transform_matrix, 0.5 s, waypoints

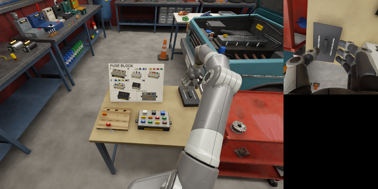R 681 -370 139, -1 0 -100, 6 100 0, 54, tips 0 -47 176, 30 31 178, 0 30 179, -30 29 178. Camera 20 140 791, 70 -14 -70, -20 -98 0
matrix: -0.998 0.058 -0.009 0.681 0.058 0.998 0.004 -0.370 0.009 0.004 -1.000 0.139; gripper: 0.054; thumb: 0.000 -0.047 0.176; index: 0.030 0.031 0.178; middle: 0.000 0.030 0.179; ring: -0.030 0.029 0.178

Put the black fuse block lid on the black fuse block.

matrix: -0.983 0.181 0.011 0.700 0.182 0.982 0.049 -0.399 -0.002 0.050 -0.999 0.099; gripper: 0.032; thumb: 0.000 -0.034 0.175; index: 0.030 0.023 0.177; middle: 0.000 0.023 0.178; ring: -0.030 0.023 0.177
